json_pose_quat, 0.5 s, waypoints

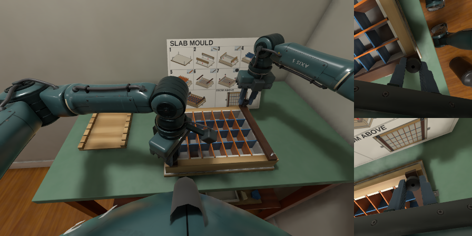R 582 -244 100, 0 0 -100, 0 -100 0, 26. L 323 26 99, 0 0 -100, -86 50 0, 27. Base. Head 3 46. Camera 110 4 477, 70 3 -72, 5 -100 0
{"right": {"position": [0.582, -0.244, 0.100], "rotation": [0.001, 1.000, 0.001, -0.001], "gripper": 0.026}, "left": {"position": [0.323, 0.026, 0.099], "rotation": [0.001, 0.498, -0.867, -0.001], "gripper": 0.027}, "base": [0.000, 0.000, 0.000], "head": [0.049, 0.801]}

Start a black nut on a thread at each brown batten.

{"right": {"position": [0.582, -0.244, 0.094], "gripper": 0.000}, "left": {"position": [0.324, 0.026, 0.094], "gripper": 0.000}, "head": [0.051, 0.801]}
